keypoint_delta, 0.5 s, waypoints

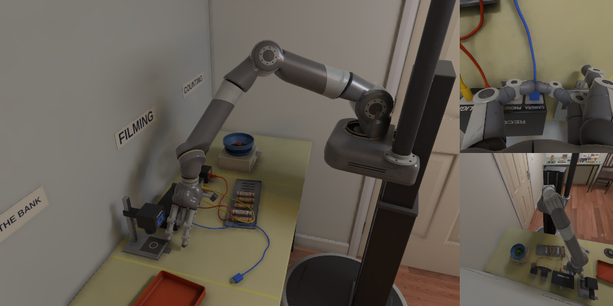R -161 797 913, -10 99 -2, -31 -5 -95, 0, tips 0 -14 158, 30 94 176, 0 7 160, -30 94 176. Base. Camera 834, -1 49 87, 100 1 0

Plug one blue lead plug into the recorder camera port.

R497500501497500500498500500t500507496i500500500m500488493r500500500 B500500500
